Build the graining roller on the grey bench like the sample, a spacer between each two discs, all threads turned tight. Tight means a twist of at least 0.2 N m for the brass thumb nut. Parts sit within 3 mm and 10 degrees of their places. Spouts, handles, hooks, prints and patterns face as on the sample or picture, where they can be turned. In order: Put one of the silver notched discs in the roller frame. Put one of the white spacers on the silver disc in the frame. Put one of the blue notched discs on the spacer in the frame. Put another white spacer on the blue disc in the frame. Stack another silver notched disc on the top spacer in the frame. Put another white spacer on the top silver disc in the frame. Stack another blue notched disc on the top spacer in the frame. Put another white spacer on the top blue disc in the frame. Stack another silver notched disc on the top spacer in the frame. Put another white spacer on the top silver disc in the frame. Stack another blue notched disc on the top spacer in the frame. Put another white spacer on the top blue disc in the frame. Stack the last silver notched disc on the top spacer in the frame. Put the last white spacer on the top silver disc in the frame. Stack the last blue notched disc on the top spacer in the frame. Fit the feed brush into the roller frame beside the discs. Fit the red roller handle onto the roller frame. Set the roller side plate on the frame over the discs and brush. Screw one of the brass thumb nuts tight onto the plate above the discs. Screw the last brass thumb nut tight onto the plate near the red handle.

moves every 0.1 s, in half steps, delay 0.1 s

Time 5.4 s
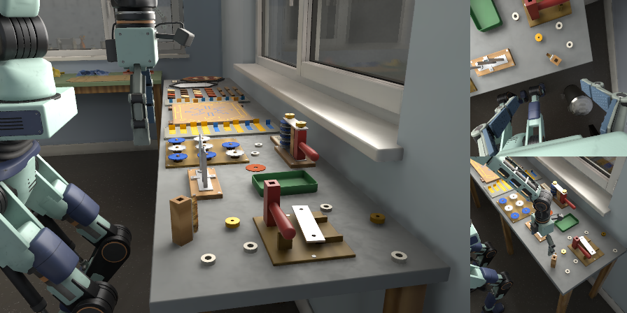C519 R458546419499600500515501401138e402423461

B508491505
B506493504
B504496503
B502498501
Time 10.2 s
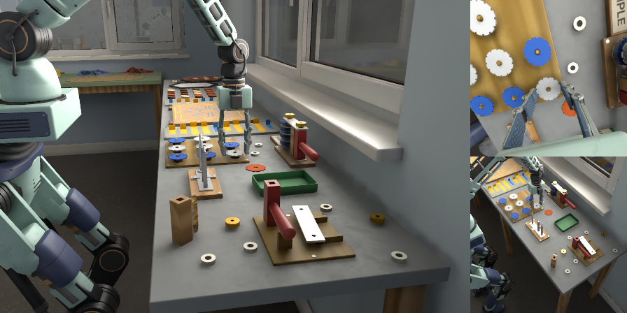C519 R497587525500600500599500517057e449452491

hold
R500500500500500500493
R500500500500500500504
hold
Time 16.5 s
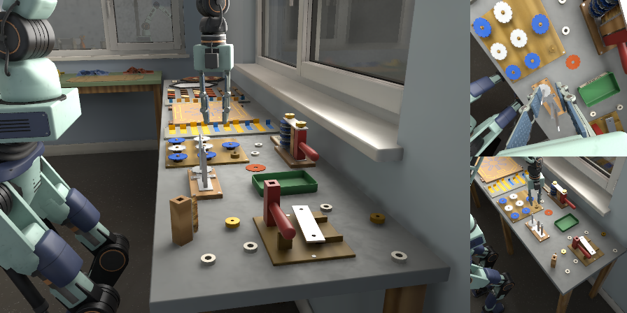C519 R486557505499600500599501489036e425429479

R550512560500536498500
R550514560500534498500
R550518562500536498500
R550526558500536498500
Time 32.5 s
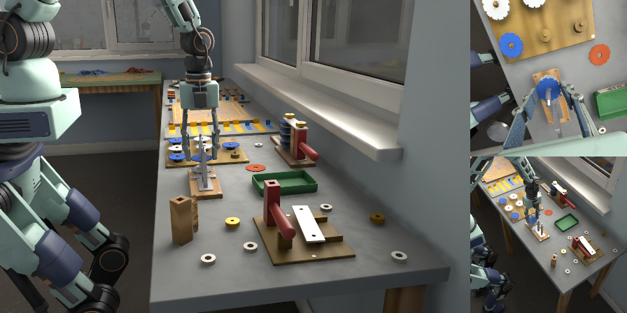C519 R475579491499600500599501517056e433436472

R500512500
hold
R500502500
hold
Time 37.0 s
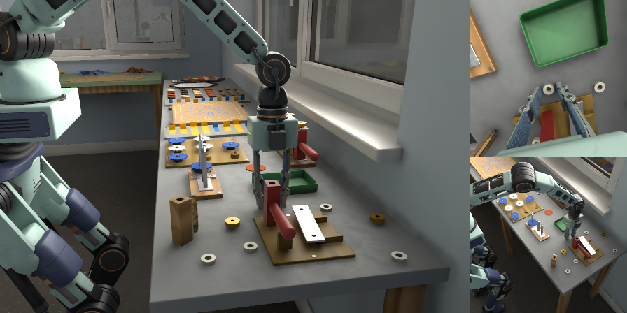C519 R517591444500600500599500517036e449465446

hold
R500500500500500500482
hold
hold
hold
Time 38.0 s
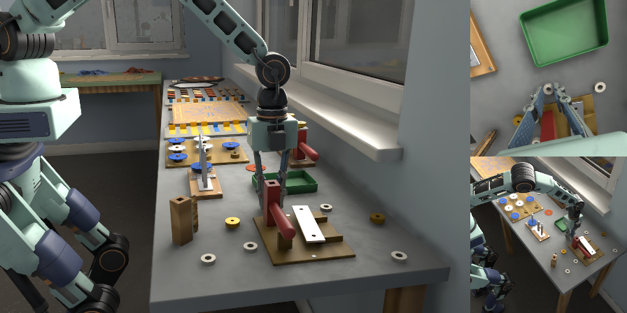C519 R517591444500600500599500517023e449466446

R498442504
R489414513
R477404526
R463410542
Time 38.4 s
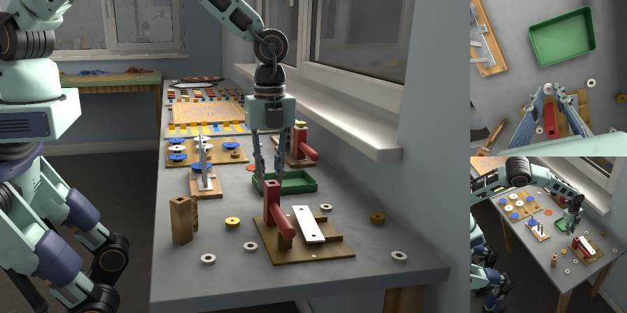C519 R515577446501600500599499517023e445458448

R449422557
R440438568
R433452577
R429466581
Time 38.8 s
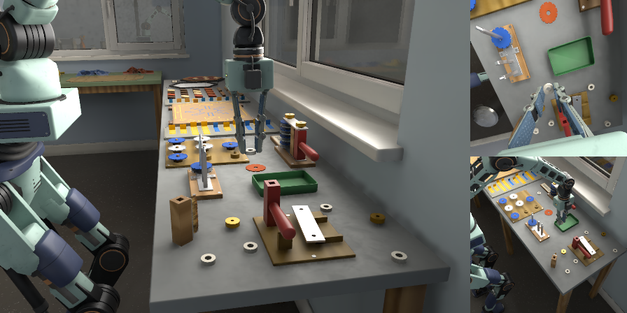C519 R506563456501600500599499517023e434441454

R426474584
R426484584502498504500
R424490586
R427496582
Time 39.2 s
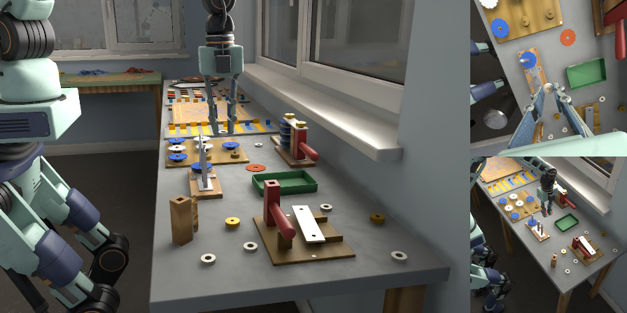C519 R488557476500600500598500517023e423430464

R431502577
R449514557
R470522535
R489516513
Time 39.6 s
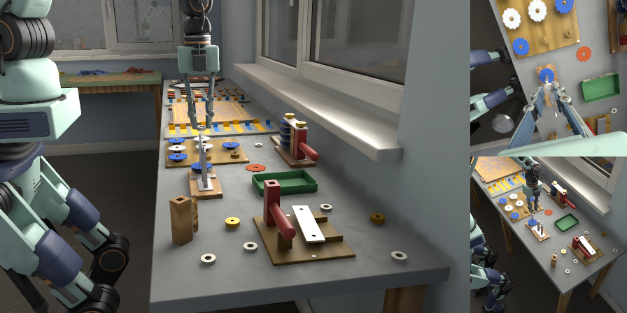C519 R475558491500600499598500518023e417425471

hold
hold
R502500500
hold
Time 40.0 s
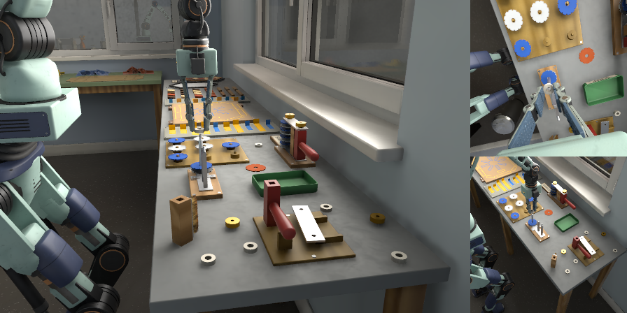C519 R474559491499600500598501517023e418425472

hold
R502510500
R502522500500502500500
R502528500
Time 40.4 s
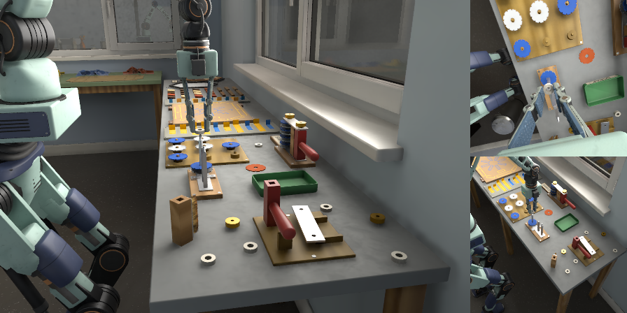C519 R474560491499600500598501518023e418426472

R500528500
R500532500
R500540500
R500556500
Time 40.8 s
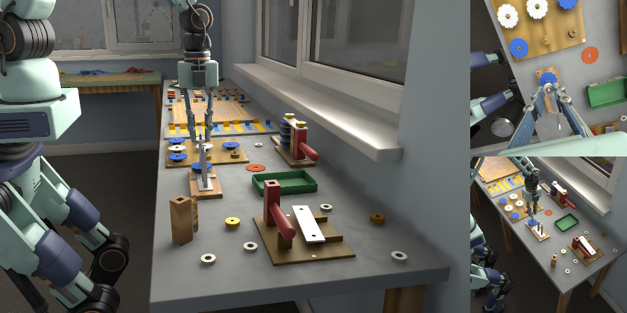C519 R475568491499600500599501517023e423429471

R500566500
R500560500
R500544500
R500524500
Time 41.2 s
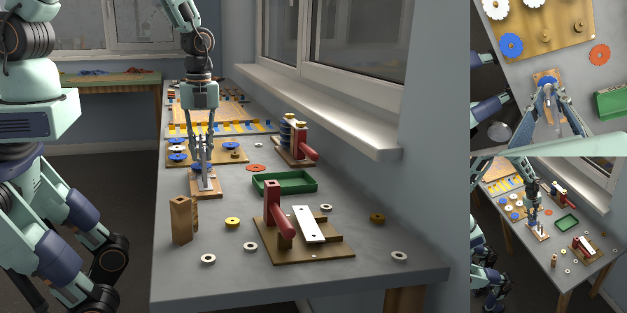C519 R475579491499600500599501517023e432435472

R500512500
R500504500
hold
hold
R500500500
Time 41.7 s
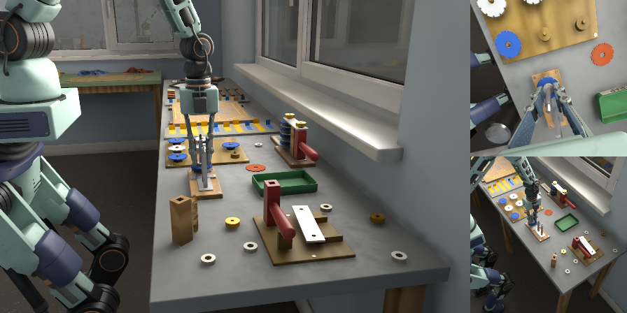C519 R475582491500600500599500517023e434437473

hold
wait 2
R500500500500500500510
R500500500500500500509
hold
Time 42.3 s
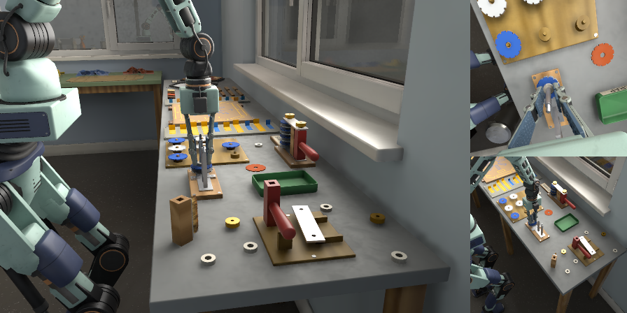C519 R475582491499600500599501517025e434437473

hold
R500490500500500500536
R500466500
R500438500
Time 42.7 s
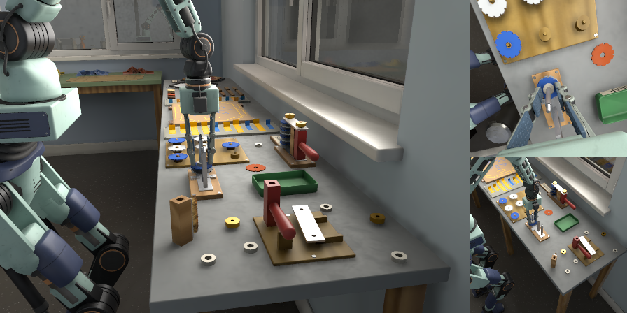C519 R475582491499600500599501517033e434436473

R500412500
R499406512
R497428542
R496462574
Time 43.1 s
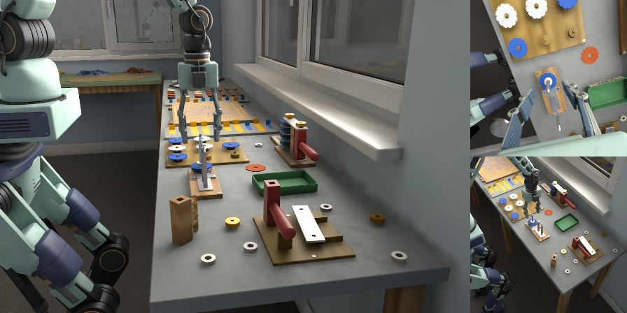C519 R475565492500600500599500517068e422428472

R497488600
R496504610
R493514614
R494522612
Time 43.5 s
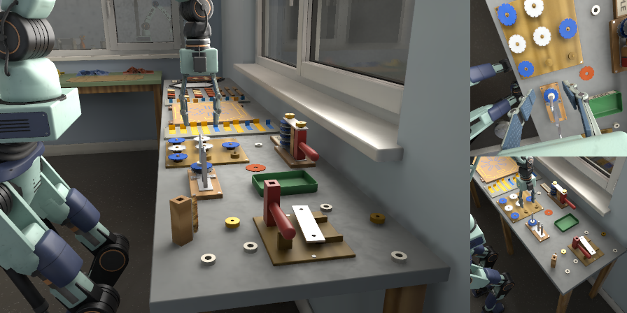C519 R474560512499600499599501517068e422427480

R494532608
R495546600
R497564584
R498572558502500498500
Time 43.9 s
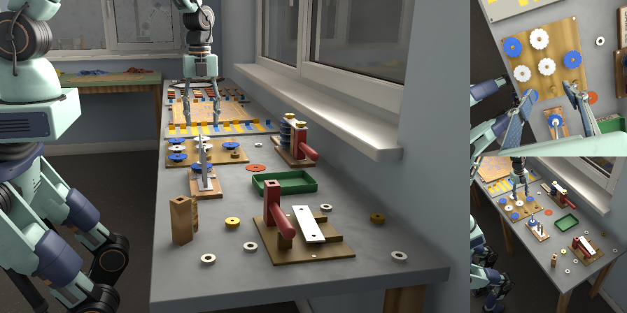C519 R472567535499600499599501517068e430434493

R498562532
R499542510
R500518500
hold
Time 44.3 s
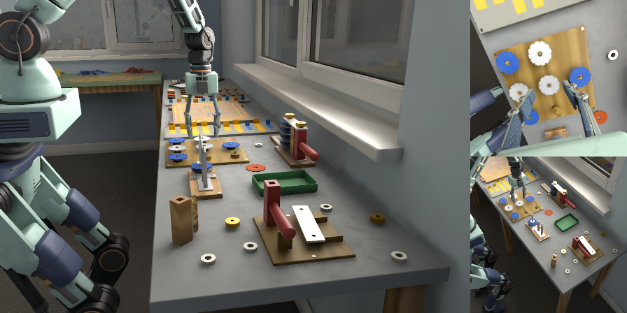C519 R472580543500600499599500517068e437442501

hold
hold
R502522500
R502540500
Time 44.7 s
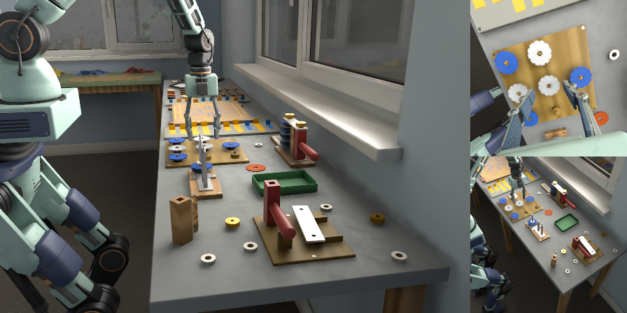C519 R472581543500600500599500517068e438442501

R502536500
R500518498
R500506498
hold
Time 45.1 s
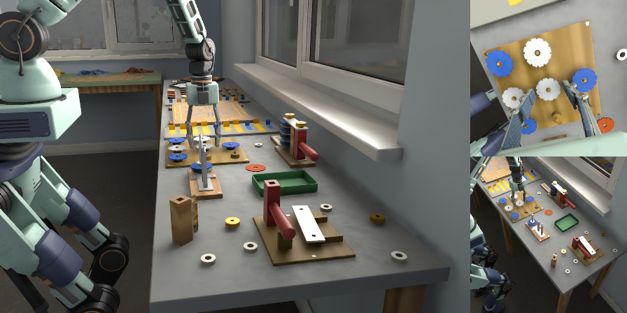C519 R472587543500600500599500517068e441446503

hold
R500500500500500500482
hold
hold
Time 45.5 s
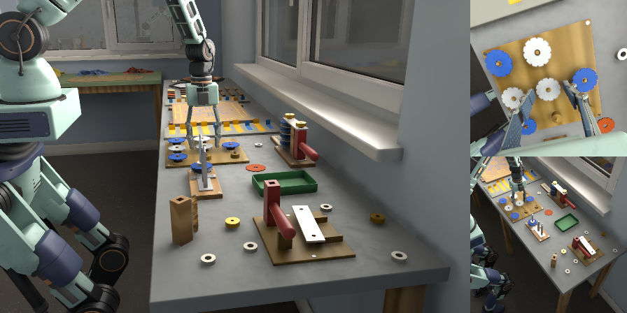C519 R472588543500600500599500517066e441446504

hold
hold
hold
R498500500500500500493
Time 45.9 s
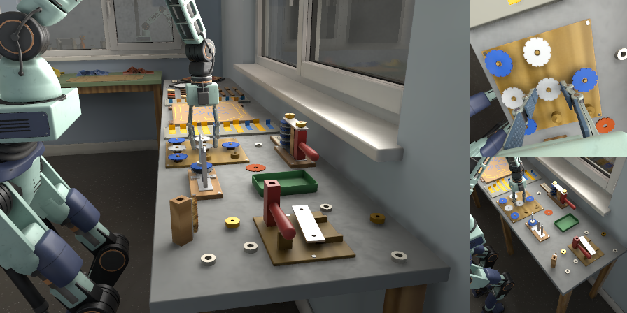C519 R472588543500600500599500517056e441446504

R498500500500500500504
R500500500
hold
hold
hold
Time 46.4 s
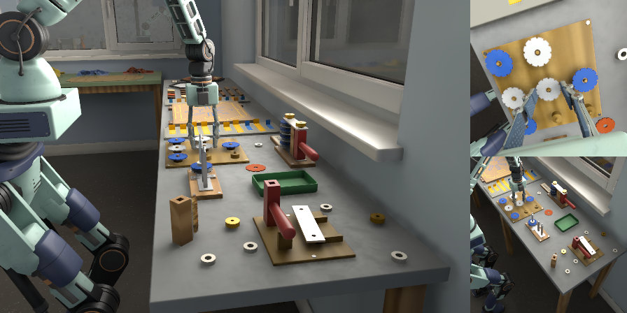C519 R472588543500600500599500517056e441446504

hold
R500474500
R500444496
R500418484
R502408466
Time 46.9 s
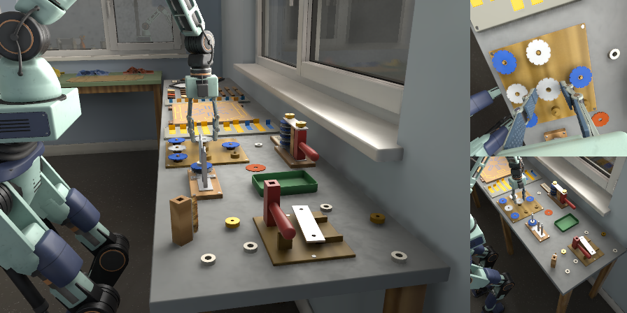C519 R472580542500600500599500517056e438442501

R502414442
R503428420
R502450406
R505462396
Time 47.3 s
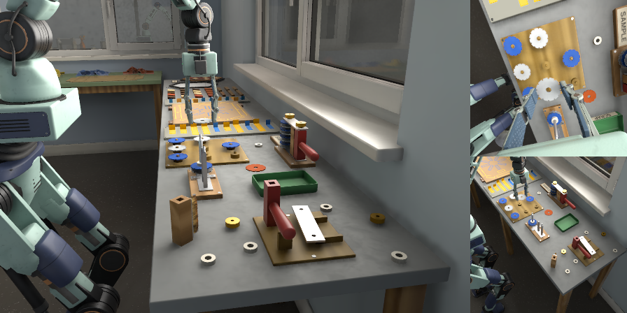C519 R473562529500600500599500517056e427431490

R506476392
R504486392
R504494394
R505502402
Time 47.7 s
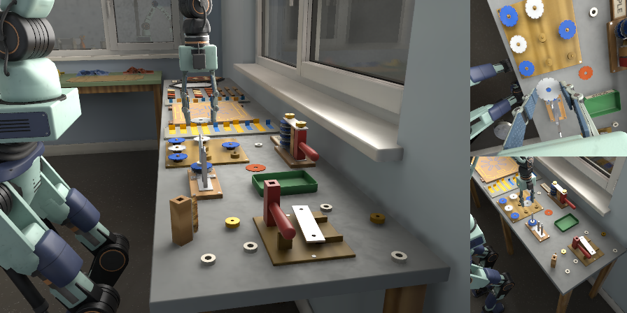C519 R474558505500600501599500517056e419426478

R504514428
R502520460
R500514484
hold
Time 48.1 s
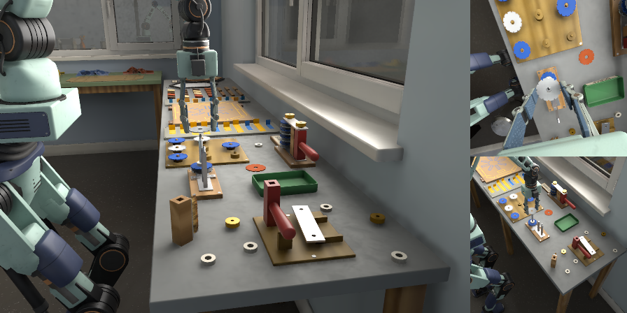C519 R474561492500600501599500517056e418426472

R500500500498500500500
hold
hold
R500510500
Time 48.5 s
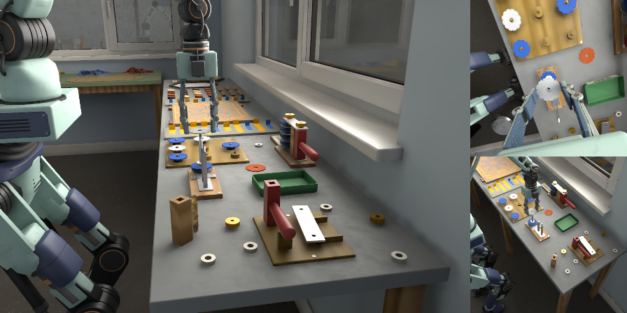C519 R474561492500600500599500517056e419426472

R502522498
R502526498
R500524500
R498528500
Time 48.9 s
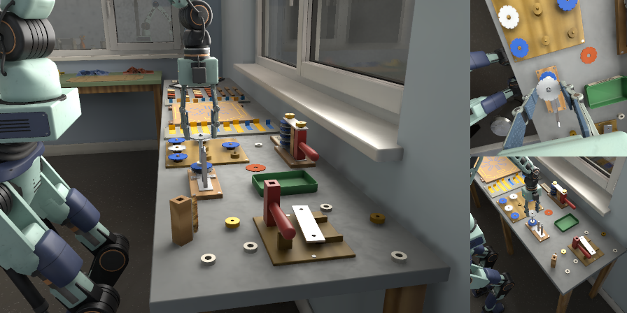C519 R475565491499600500599501517056e422428472

R500534500
R500548500
R500558500
R500556502
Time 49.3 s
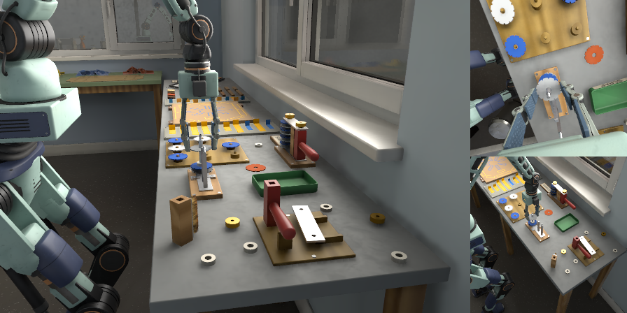C519 R475574491500600500599501517056e427431472

R500544502500500500500
R500524500
R500510500
hold
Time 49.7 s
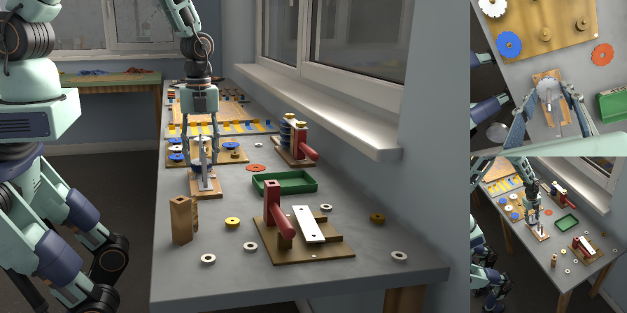C519 R475582492499600500599501517056e434436473

hold
R500500500
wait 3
R500500500500500500510
R500500500500500500508
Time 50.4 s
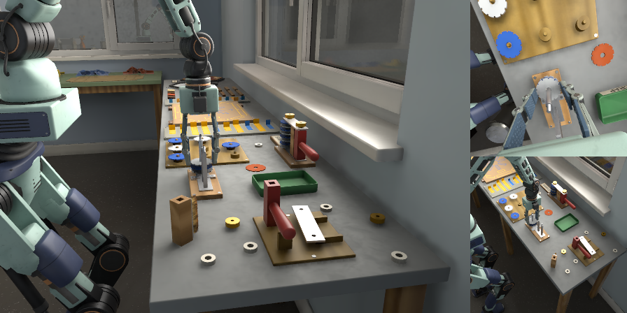C519 R474582492499600500599501517056e434436473

hold
hold
R500492500
R500468498
